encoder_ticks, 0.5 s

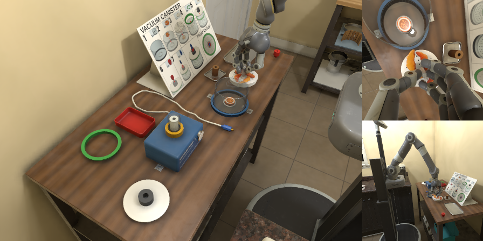R joints 21 32 -6 120 17 28 -36, 506 -189 88, 14 6 -99, 93 -35 11, 8, tips 0 -13 175, 30 4 175, 0 18 179, -30 1 175. Torso joints 856. Base. Camera 246 751 776, 35 -59 -73, -86 -51 0
2293,2412,1978,3414,2247,2372,1640,8,0,-13,175,30,4,175,0,18,179,-30,1,175,856,0,0,2048

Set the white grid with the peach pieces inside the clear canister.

2284,2408,1976,3417,2245,2374,1647,0,0,-3,170,30,4,175,0,4,174,-30,1,175,856,0,0,2048
